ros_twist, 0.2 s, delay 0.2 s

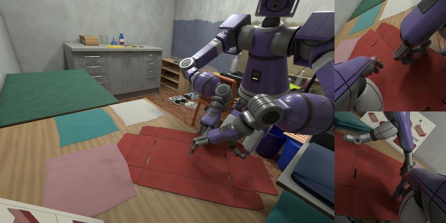R 473 83 8, 20 7 -98, 93 30 21, 30, tips 15 16 107, 16 78 107, 6 44 74, -10 40 66. L 528 176 31, -6 10 -99, -60 79 11, 96, tips 15 37 106, 21 -130 107, 4 -128 109, -13 -131 104. Base. Camera 934 393 406, -54 -70 -46, -81 57 8

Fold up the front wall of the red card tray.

right_twist: {linear: {x: 0.000, y: 0.000, z: 0.000}, angular: {x: 0.00, y: 0.00, z: 0.00}}
right_gripper: {position: 0.029}
right_thumb: {thumb_x: 0.000, thumb_y: 0.000, thumb_z: 0.000}
right_index: {index_x: 0.000, index_y: 0.000, index_z: 0.000}
right_middle: {middle_x: 0.000, middle_y: 0.000, middle_z: 0.000}
right_ring: {ring_x: 0.000, ring_y: 0.000, ring_z: 0.000}
left_twist: {linear: {x: 0.003, y: 0.088, z: 0.077}, angular: {x: 0.42, y: 0.29, z: -0.39}}
left_gripper: {position: 0.096}
left_thumb: {thumb_x: 0.000, thumb_y: 0.000, thumb_z: 0.000}
left_index: {index_x: 0.000, index_y: 0.000, index_z: 0.000}
left_middle: {middle_x: 0.000, middle_y: 0.000, middle_z: 0.000}
left_ring: {ring_x: 0.000, ring_y: 0.000, ring_z: 0.000}
cmd_vel: {linear: {x: 0.000, y: 0.000}, angular: {z: 0.00}}
